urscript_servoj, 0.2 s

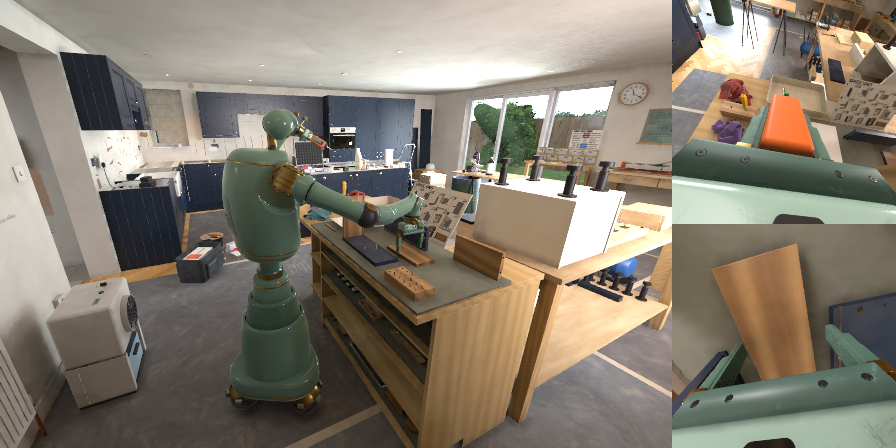R joints 65 33 -54 62 97 -113 148, 582 -317 912, 0 -1 -100, -100 1 0, 110. L joints 55 78 3 108 109 -103 47, 470 491 1355, 87 0 -49, -2 -100 -2, 42. Torso joints 364. Base. Camera -230 -1247 1431, 41 86 -32, 90 -43 -1
servoj([1.1407, 0.5775, -0.9485, 1.0786, 1.6872, -1.9799, 2.5861]) # right
rq_move(0) # right
servoj([0.9524, 1.3642, 0.0597, 1.8850, 1.8981, -1.8017, 0.8286]) # left
rq_move(158) # left
set_torso([0.364])
set_base([0.000, 0.000, 0.0000])

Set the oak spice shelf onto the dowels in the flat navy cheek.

servoj([1.1383, 0.5826, -0.9479, 1.0873, 1.6891, -1.9803, 2.5892]) # right
servoj([0.9469, 1.3678, 0.0680, 1.8902, 1.9004, -1.8012, 0.8317]) # left
rq_move(181) # left
set_base([0.012, 0.005, -0.0017])
